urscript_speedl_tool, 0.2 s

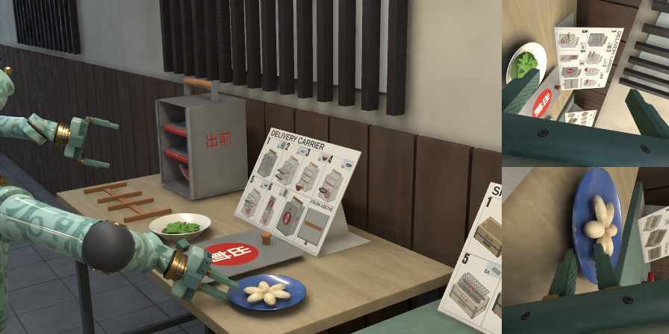R -68 651 1347, 86 50 6, 50 -87 3, 22. L -428 423 1860, 94 30 16, 30 -95 4, 110. Base. Camera 680, -1 26 97, 100 3 0

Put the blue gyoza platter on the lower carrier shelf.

speedl(in_tool([0.000, -0.001, 0.019, 0.00, 0.00, 0.00]), a=5) # right
rq_move(204) # right
speedl(in_tool([0.000, 0.000, 0.000, 0.00, 0.00, 0.00]), a=5) # left
rq_move(0) # left
set_base([0.000, 0.000, 0.00])
